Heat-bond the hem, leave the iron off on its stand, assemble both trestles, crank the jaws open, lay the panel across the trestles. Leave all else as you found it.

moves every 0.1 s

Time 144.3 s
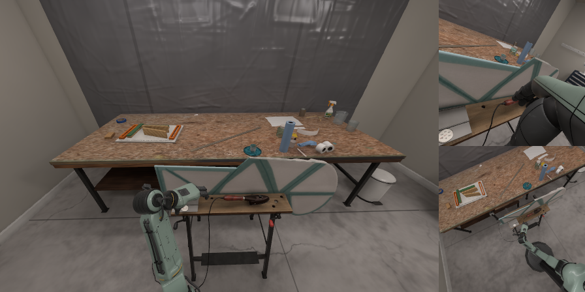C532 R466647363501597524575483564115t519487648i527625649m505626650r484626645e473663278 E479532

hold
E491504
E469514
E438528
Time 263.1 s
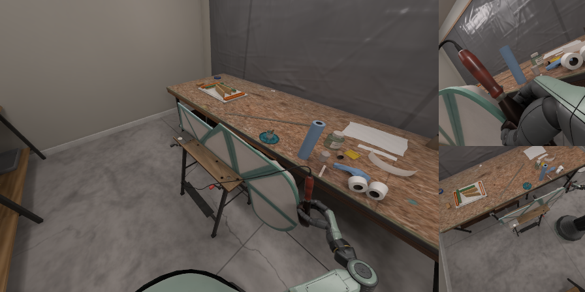C540 R597668336439538570571485569040t519536648i527590649m505602649r484597645e530663250 E469540

R500505500501500502500
R500505500502500502500
R500505500
R501505500501500502500
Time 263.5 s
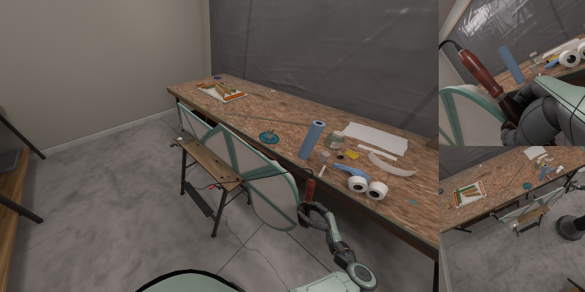C540 R598670335439535571571486569040t519536648i527590649m505602649r484597645e530662250 E469540

R500506500501500502500
R500506500501500502500
R500505500
R500505500501500501500
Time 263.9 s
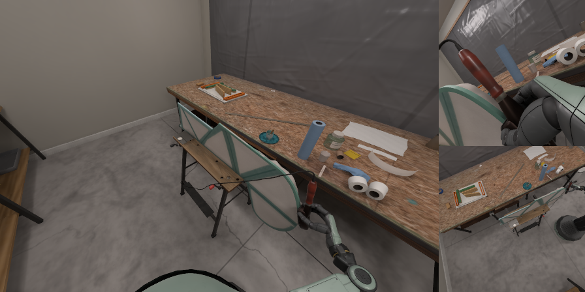C540 R599673335438533571572487569040t519536648i527590649m505602649r484597645e531662250 E469540

R500505500502500502500
R500505500
R500505501501500501500
R500505501501500502500t503529489i499491499
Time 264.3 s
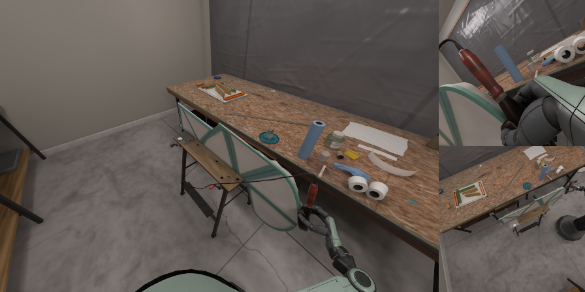C540 R599675334438531572572487568040t519536648i527590649m505602649r484597645e531662250 E469540

R500506500
R500506500501500501500
R500505501501500502500
R500505501501500502500
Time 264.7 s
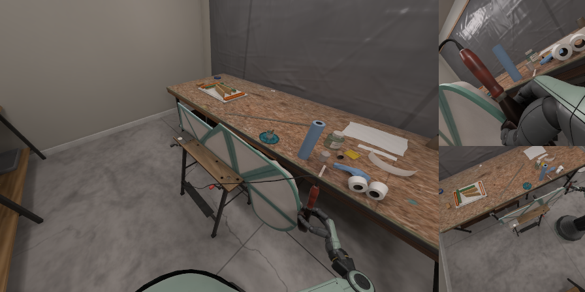C540 R600678333437528572573488568040t520536648i527590649m505602649r484597645e532662249 E469540

R500505500
R499506500501500502500
R500505500
R500505500501500501500
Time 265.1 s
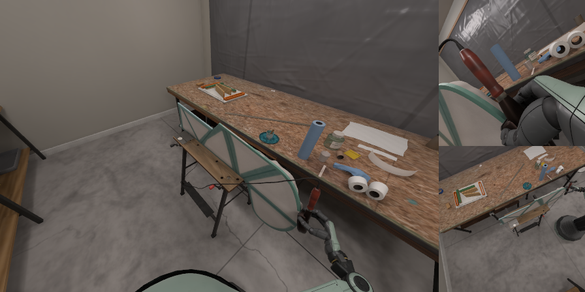C540 R601680332437526573573489567040t520536648i527590649m505602649r484597645e533661249 E469540

R500505501502500502500
R500505500
R500505500501500501500
R500505500501500502500
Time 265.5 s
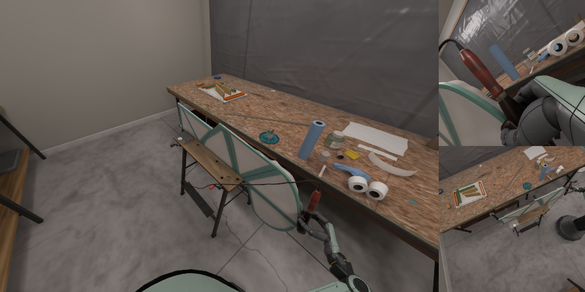C540 R601683332436524573573489567040t520536648i527590649m505602649r484597645e534661249 E469540

R500505500501500502500
R500505501501500501500
R500505501501500501500
R500505500502500502500
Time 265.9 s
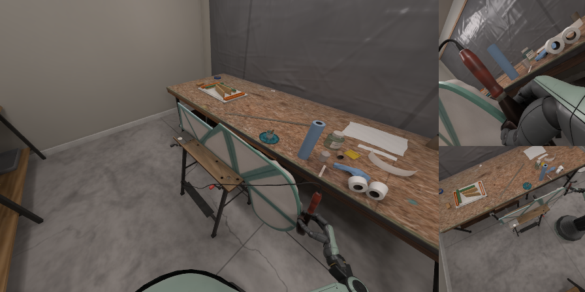C540 R602685331436521574574490567040t520536648i527590650m505602649r484597645e536660249 E469540

R500505500
R500505500501500502500
R500505501501500502500
R500505501502500502500
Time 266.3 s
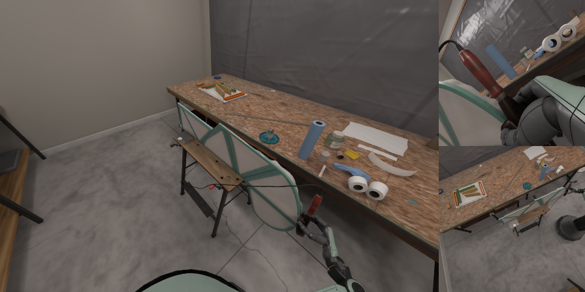C540 R602688331436518574574490566041t520536648i527590650m505602649r484597645e537660249 E469540

R500505501
R499505501501500502500
R499505500501500502500
R499506500502500502500
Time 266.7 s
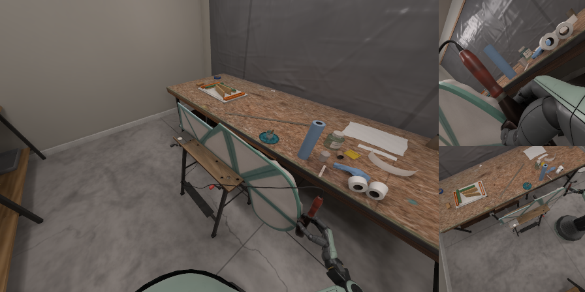C540 R603690330436516575575491566041t520536648i527590650m505602649r484597645e539659250 E469540

R500506501502500502500
R500505501
R499505501501499502500
R499505501502499502500
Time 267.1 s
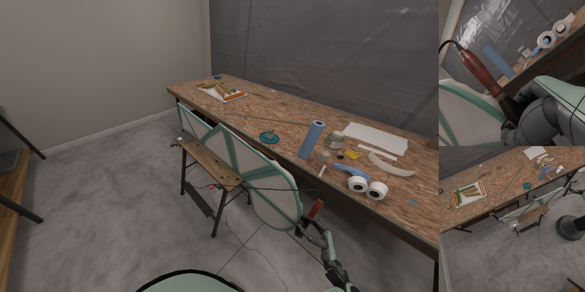C540 R603693329435513575575491566040t520536648i527590650m505602649r484597645e542657250 E469540

R499505501502500502500
R499503502
hold
hold
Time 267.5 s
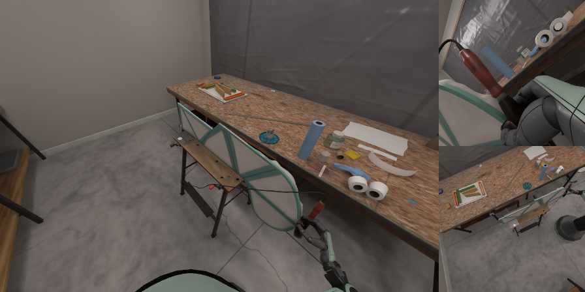C540 R603694329435511575575491566040t520536648i527590650m505602649r484597645e544656250 E469540

hold
R502496498
R504492494
R501488490498500498500
R494488486496499496500
